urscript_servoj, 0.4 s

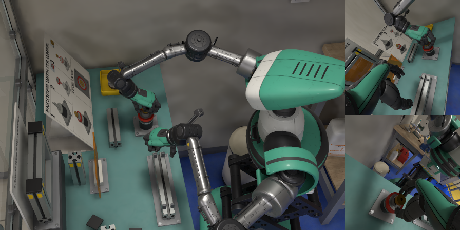R joints 109 23 -110 59 125 -115 -151, 510 -178 113, 0 1 -100, -99 -12 -1, 39, tips 15 20 125, 24 74 126, 7 74 125, -10 40 66, -21 39 59. L joints 100 51 -75 125 76 -77 46, 440 65 203, 0 0 -100, -87 50 0, 68, tips 15 -5 125, 24 -88 126, 6 -88 126, -10 -40 66, -21 -39 60. Torso joints 241. Base. Camera 437 942 1502, -2 -62 -78, -100 -2 4
servoj([1.8992, 0.3990, -1.9255, 1.0362, 2.1777, -1.9987, -2.6413]) # right
rq_move(152) # right
set_thumb([0.015, 0.020, 0.125]) # right
set_index([0.024, 0.074, 0.126]) # right
set_middle([0.007, 0.074, 0.125]) # right
set_ring([-0.010, 0.040, 0.066]) # right
set_little([-0.021, 0.039, 0.059]) # right
servoj([1.7476, 0.8907, -1.3004, 2.1863, 1.3204, -1.3487, 0.8042]) # left
rq_move(74) # left
set_thumb([0.015, -0.005, 0.125]) # left
set_index([0.024, -0.088, 0.126]) # left
set_middle([0.006, -0.088, 0.126]) # left
set_ring([-0.010, -0.040, 0.066]) # left
set_little([-0.021, -0.039, 0.060]) # left
set_torso([0.241])
set_base([0.000, 0.000, 0.0000])

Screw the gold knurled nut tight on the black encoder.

servoj([1.9331, 0.3719, -1.9750, 1.0532, 2.1545, -2.0117, -2.7462]) # right
set_index([0.023, 0.074, 0.125]) # right
servoj([1.7502, 0.8915, -1.2974, 2.1873, 1.3235, -1.3508, 0.8046]) # left
rq_move(75) # left
set_torso([0.240])
